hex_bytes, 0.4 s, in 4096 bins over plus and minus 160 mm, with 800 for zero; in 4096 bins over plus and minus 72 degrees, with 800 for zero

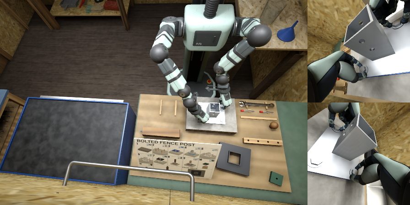R 199 1045 319, -1 100 0, 84 1 -54, 9, tips 13 23 105, 13 54 105, 5 37 55, -8 35 50. L 328 1045 401, -1 100 1, -42 -1 91, 9, tips 11 -24 104, 13 -54 105, 6 -37 55, -8 -35 49. Base. Camera 1136, -8 92 39, 100 9 0

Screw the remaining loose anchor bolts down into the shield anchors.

7F57FE7F67FA7FB633FFF80387C7E280E7AA7DE8017FA7D47F47FD7DA7F87FE80780380762BFFF81774A7B481F8AB7BA8048057B68017FB7C2800800800
